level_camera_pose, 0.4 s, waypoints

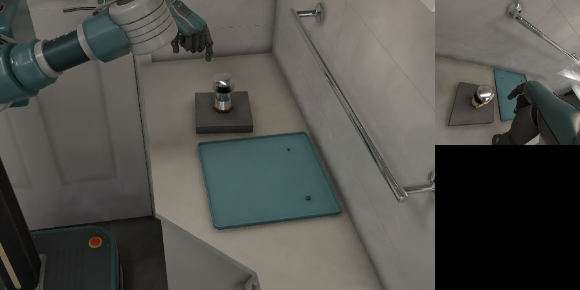R -57 660 1073, 1 100 0, 90 0 -43, 51, tips 15 2 124, 15 92 125, 6 43 74, -10 40 64, -22 39 59. Base. Camera 879, 1 67 74, 100 -1 0
R486665518501600500590500457051t500500500i500500500m500500500r500500500l500500500 B500500500

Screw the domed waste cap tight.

R484665518500600500590500457051i500501500r500500502l501500501
